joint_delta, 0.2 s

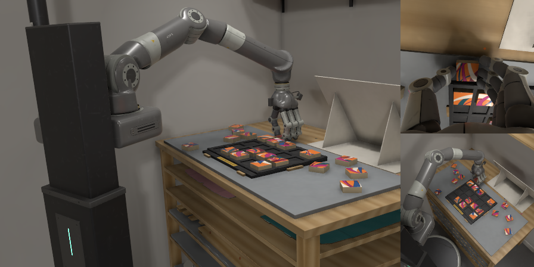R joints -6 67 -41 66 22 72 57, 729 -184 39, -1 -2 -100, -38 -92 2, 50, tips 0 -38 176, 30 35 178, 0 35 178, -30 36 178. Torso joints 827. Base. Camera -777 -997 482, 75 62 -24, 62 -78 -6

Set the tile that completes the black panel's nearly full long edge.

R500500500500500500500497t500502500i500498500m500498500r500498500 B500500500
